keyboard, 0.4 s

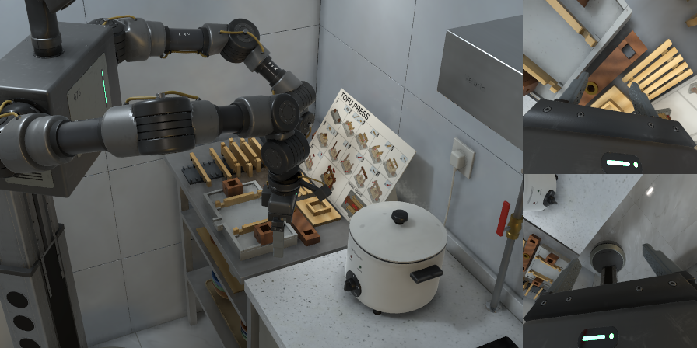R 49 942 1153, 0 100 0, -19 0 -98, 110. L 76 1226 1763, -17 98 -8, 56 16 82, 74. Base. Camera 1316, 0 56 83, 100 0 0

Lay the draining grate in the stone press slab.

L> d31 f28 w66 i1 e24 l8 z29
